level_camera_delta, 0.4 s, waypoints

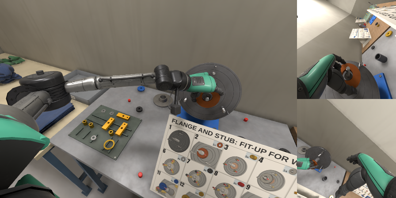R 335 -32 265, 0 100 0, 43 0 90, 96, tips 15 -12 123, 21 106 124, 4 106 125, -13 107 122, -28 104 102. L 227 321 385, 48 79 38, -88 45 17, 58, tips 16 4 125, 15 -94 126, 6 -45 63, -10 -43 56, -22 -42 51. Base. Head 26 39. Camera 561, -1 65 76, 100 1 0

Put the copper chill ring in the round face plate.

R500499498 L502502506500500500485t500460498i502535498m500500500r500500500l500500500 B500500500
